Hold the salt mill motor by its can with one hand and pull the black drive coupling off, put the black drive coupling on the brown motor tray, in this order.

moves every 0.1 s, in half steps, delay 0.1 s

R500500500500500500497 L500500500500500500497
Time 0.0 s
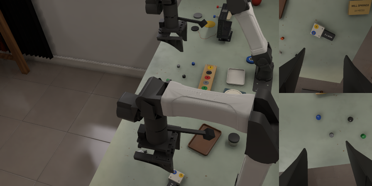C545 R526699511503600499465500406075 L504687366502600500465500406075

R502500488500498506500 L492508510500496498500
R503498468501494514495 L479520525500488496494
R506494444499490522500 L462536542500478494500
R505488422499484530496 L448548556500470490495
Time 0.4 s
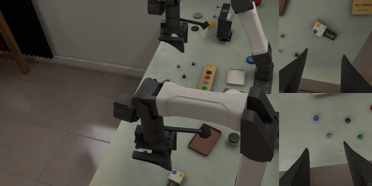C545 R526699507497600499468498405067 L501690369504600500470501404066

R506488410499482534500 L441556566500466490500
R506488406499482536495 L437560571500462488494
R506490408497484536500 L437560573500462488500
R506490408497484538495 L437560573500462488495
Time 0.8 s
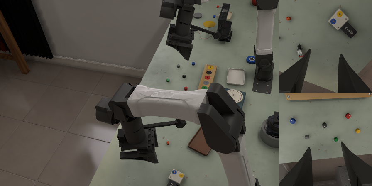C545 R527696489474596496481491402058 L489700381511599501494502400055

R508490408499482538500 L441558570500466488500
R508490406499482536495 L445556566500466488500
R506490406499482536500 L452548554500472490500
R506488408499482536496 L466536539498480494500
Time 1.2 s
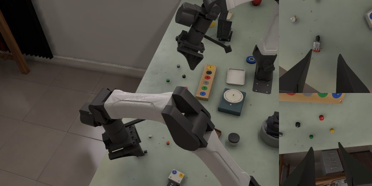C545 R528694470451587490495486401048 L477711394518598505518501402050

R508488408499482538500 L481522525498488496500
R508488406499484538495 L492512512500494498497
R510488408499484536500
R508488408499482536495
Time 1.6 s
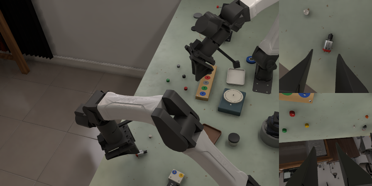C545 R530692452432571483511486401039 L473715398519598505526500403047

R508488406499482538500
R510486406499482538496 L500504502500500498500
R512486407497482536500
R511486412497482534500 L502502504
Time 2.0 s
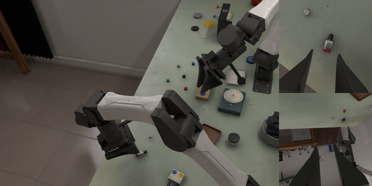C545 R532689433419552473526491404030 L473715398520598505526500403047

R509490426499486528500
R508496448501490520500
R505500468500494512500
R503502486500496506497
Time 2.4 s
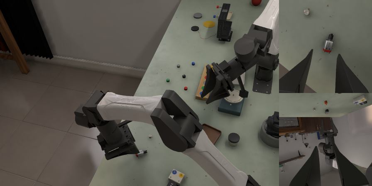C545 R534687420414537465535495407030 L473715398520598505525500403047

R502502496500498502497
R500502500502500500497
R502502498502500500497
hold
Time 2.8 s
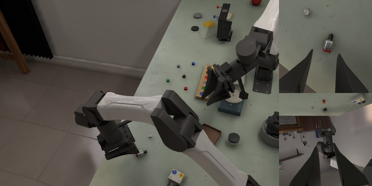C545 R534687419414536465536495407029 L473715398520598505525500403047

hold
hold
L508516498502504496495
L514532495504508492493
L516540495504508492500
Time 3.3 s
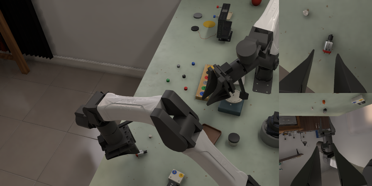C545 R534687419414536465536495407027 L474717398521598506524500403040

L512538498504506494500
L508532498
L506528498
hold
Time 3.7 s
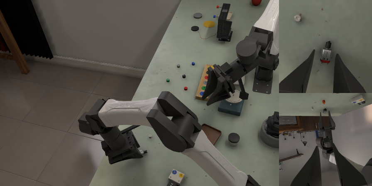C545 R534687419414536465536495407027 L476723397524597507520502402040

L502510498
hold
L500506498500500498460
hold
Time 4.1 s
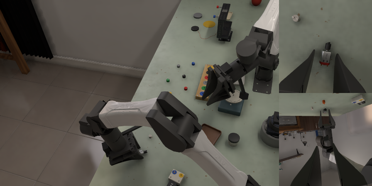C545 R534687419414536465536495407027 L476724397524597507520502402040

hold
hold
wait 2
R496502496 L504478502502498498500
R490506492 L512454506504498496500
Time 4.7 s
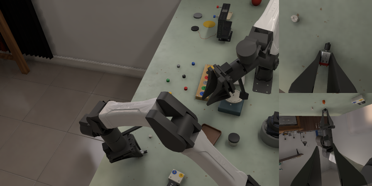C545 R534687419413536465536495407027 L477724397525597507520502402019

R490506488 L541442516512494488500
R488504488 L569444525519488479500
R486502491 L591448532523486473500
R486504491 L599452534525488471500
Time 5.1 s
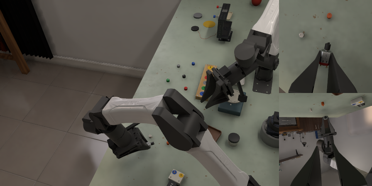C545 R532689418414536465536496407027 L486715401534593516526507404019

R486504491 L599456536525488471500
R486504491 L599458536525488471500
R486504489 L595460534523488471500
R484506489 L589462533521488473500
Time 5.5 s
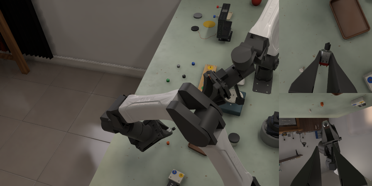C545 R529690416414536465536496407027 L505707408549580534536517408019

R484506489 L569468525517490479500
R482506491 L549476518513492485500
R482508489 L524486509508496492500
R480510489
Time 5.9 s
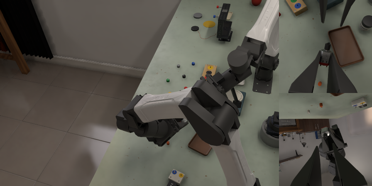C545 R527692414414536465536496407027 L518702413556569546544522413019

R480510491 L504496502
R480508493
R486504495
hold
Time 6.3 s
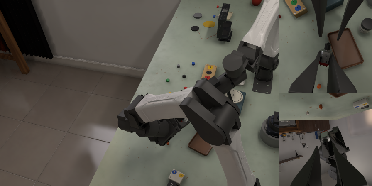C545 R523695413414536465536496407027 L518702413557568546544522413019

hold
hold
R494500496496502502497
R490504496494504502500
R486508499492506502500
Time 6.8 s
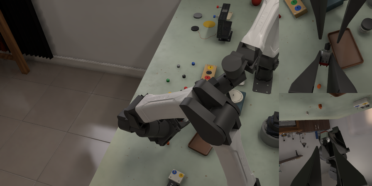C545 R522695412413535465535495407024 L518702413557568546544522413019

R490512498494506502496
R492514500494506500500
R490512502496506500500
R494508500496504500500
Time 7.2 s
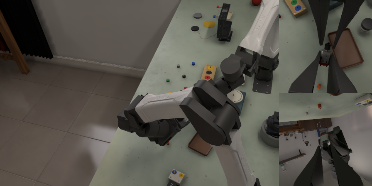C545 R520696412412533467532491406020 L518702413557568546544522413019

hold
R500502502500502500500
R500502504500502500480
hold
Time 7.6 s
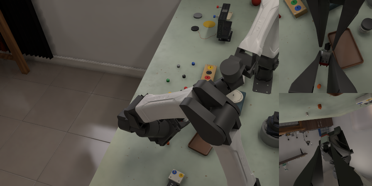C545 R520697411411532468531490405020 L518702413557568546544522413019

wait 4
R500498500500500500500 L488510498498500508500
R504492498498500502500 L472524495497500516500
R504488498498500502500 L462536493495500522500
R506482498498498504500 L450546490493500528500
R510478496496498504500 L439554488493500532500
R514472497 L433560487491498536500
R520466497494498504500 L429562487489498538500
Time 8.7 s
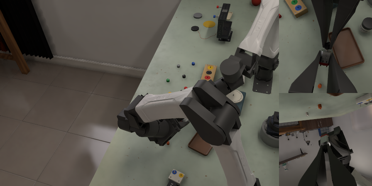C545 R520696411411532467531490406009 L517703413555570546544523413019

R522462495492496506500 L431560485489498536500
R518470499 L462536491
R518484505 L482516497496500510500
L492506500
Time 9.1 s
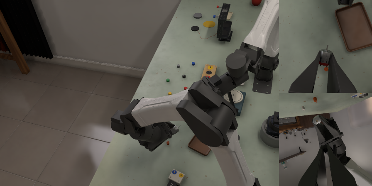C545 R524691411411529465533487406009 L508710410543579543541525412019

hold
hold
R506508500504500492500 L478506493494504506500
R508514498507500484500 L455510484486506511500
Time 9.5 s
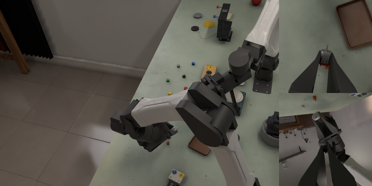C545 R525690411411529465533487406009 L507711410542580543541525412019

R508516496511500474500 L435516475481510515500
R508520492513500467500 L425518467477512517500
R508522492515500465500 L420520463475514517500
R508526494517502465500 L418522461475514517500
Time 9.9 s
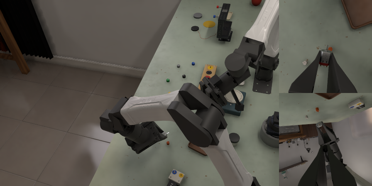C545 R527693411417545467531489406009 L496714406536588530533518407019

R508526496517502463500 L420522461475514517500
R510528496517502463500 L425522465477514515500
R508528498517502463500 L445528476482510511500
R510530496517502463500 L469536487490506506500
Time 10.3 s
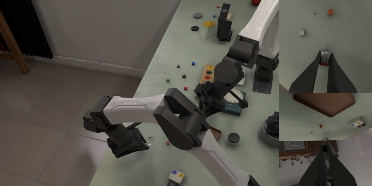C545 R529698409430567474528493404009 L480718398527596511522505403019

R510532496517502463500 L490538492
R510536496517500463500 L494532496498500500517
R508540496517500463500 L498520498
R508542496517502463500 L500510498
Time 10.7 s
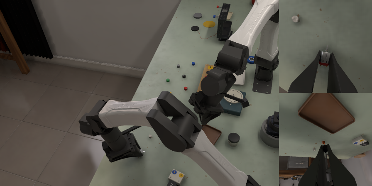C545 R531705408449584483527497404009 L476724397525597506520501402030

R510544496515502463500
R510540498515502467500 L502502496
R508532498511502474500 L498480496
R504522498507502482500 L494458492
